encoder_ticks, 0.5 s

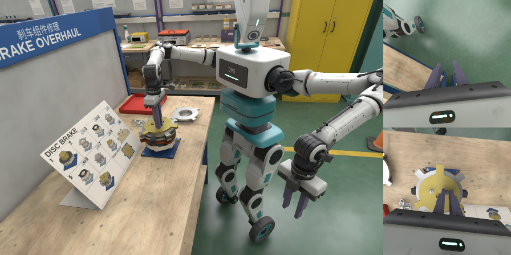R joints 106 22 -102 84 -75 86 -75, 504 -93 160, 0 0 -100, 71 70 0, 12. L joints 25 109 -46 112 100 -67 8, 299 521 68, -1 1 -100, 0 100 1, 36. Torso joints 395. Base. Camera 792 773 707, -40 -74 -54, -86 50 -6
3250,2304,888,3005,1192,3024,1192,12,2336,3288,1525,3318,3182,1289,2142,36,395,0,0,2048

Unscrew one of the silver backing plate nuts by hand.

3216,2311,940,3003,1159,3056,453,0,2336,3289,1526,3318,3182,1288,2142,36,395,0,0,2048
